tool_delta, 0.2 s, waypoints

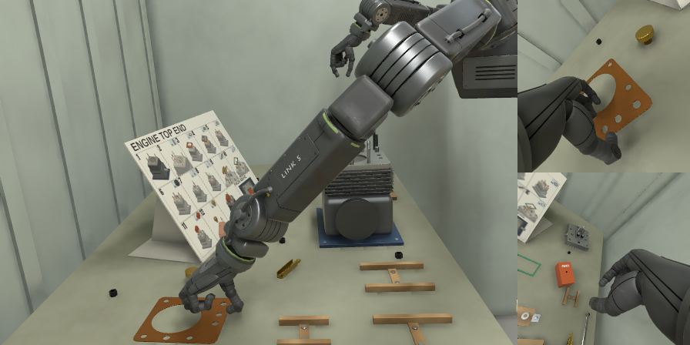R 248 112 1421, 0 100 0, -90 0 43, 11, tips 13 22 105, 13 55 105, 5 37 62, -9 34 55, -18 33 50. L -113 433 674, 0 100 0, 99 0 -16, 31, tips 13 -9 91, 13 -69 91, 5 -37 63, -8 -34 56, -17 -33 50. Base. Camera 1184, -2 27 96, 100 8 0

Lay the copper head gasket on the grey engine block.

R500500500500500500499t500500500i500500500m500500500r500500500l501500499 L500500512500500500499t500500499i500500500m500500500r500500500l500499500 B500500500
